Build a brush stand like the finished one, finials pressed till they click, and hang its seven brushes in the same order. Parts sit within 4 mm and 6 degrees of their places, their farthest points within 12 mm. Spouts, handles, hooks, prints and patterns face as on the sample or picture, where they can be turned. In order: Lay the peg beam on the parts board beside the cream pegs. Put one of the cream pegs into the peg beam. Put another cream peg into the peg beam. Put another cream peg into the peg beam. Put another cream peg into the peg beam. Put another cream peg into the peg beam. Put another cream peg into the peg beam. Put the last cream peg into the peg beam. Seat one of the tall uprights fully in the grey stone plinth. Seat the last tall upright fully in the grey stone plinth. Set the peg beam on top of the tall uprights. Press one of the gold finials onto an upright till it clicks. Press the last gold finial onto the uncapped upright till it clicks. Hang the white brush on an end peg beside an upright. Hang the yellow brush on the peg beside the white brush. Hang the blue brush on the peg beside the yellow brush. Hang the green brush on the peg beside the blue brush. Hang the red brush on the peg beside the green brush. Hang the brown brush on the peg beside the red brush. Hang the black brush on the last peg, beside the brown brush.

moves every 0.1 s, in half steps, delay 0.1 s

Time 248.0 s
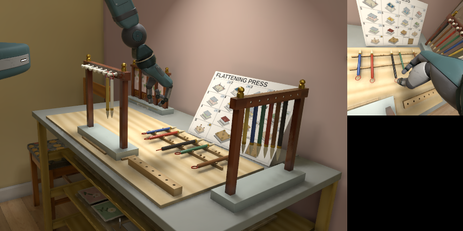C516 R489566524477593529596527490007t515531624i515563626m506543574e426436487

R517554592511542529500
R514556596507542529500
R512556596505544529500
R511556594501544526500
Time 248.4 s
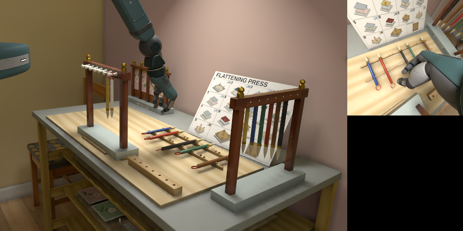C516 R492577544468585543581548466007t515531624i515563626m506543574e433450499

R509560591500542522500
R509562587498542520500
R508562575496538516500
R508560561497530512500
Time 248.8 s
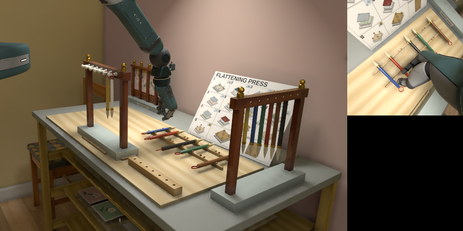C516 R494589563469580551558559443007t515531624i515563626m506543574e436470510

R504552541497518508500
R504540522498510504500
R501526508
R500518502
